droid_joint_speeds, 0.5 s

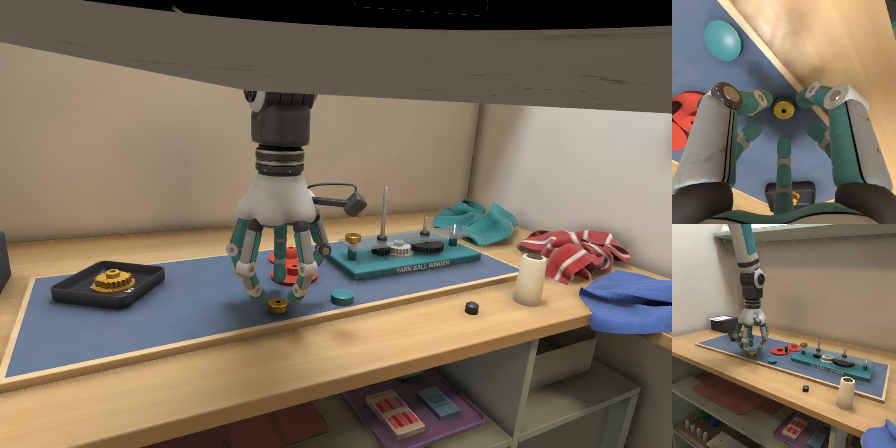R joints -25 51 107 0 22 -83, 501 208 54, 0 -1 -100, -33 94 0, 53, tips 0 -33 147, 33 -11 147, 21 28 146, -21 29 146, -33 -11 147. Torso joints 861. Camera -28 181 289, 96 -8 -27, -7 -100 5

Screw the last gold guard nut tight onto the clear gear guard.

[0.00, 0.10, -0.04, 0.00, -0.05, 0.00, 0.95, 0.000, 0.036, 0.000, -0.034, 0.012, 0.001, -0.020, -0.028, 0.001, 0.020, -0.028, 0.001, 0.034, 0.012, 0.001, 0.000]
